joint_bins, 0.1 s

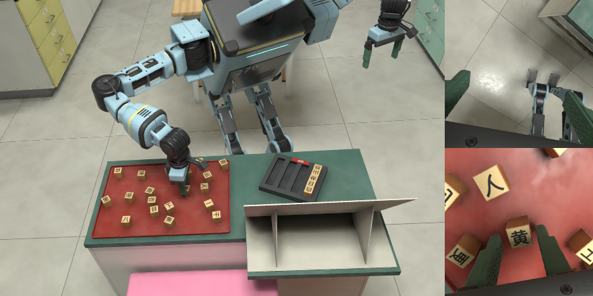R joints 123 81 -99 112 -93 82 -28, 434 -447 44, -1 0 -100, 85 -52 -1, 40. L joints 16 129 34 117 128 -83 42, 413 312 281, 0 0 -100, 0 -100 0, 110. Torso joints 312. Base. Camera 1286 -592 1056, -67 23 -71, 40 91 -8

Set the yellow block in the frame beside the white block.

127 127 128 128 127 127 129 0 128 128 128 128 128 128 128 255 128 128 128 128
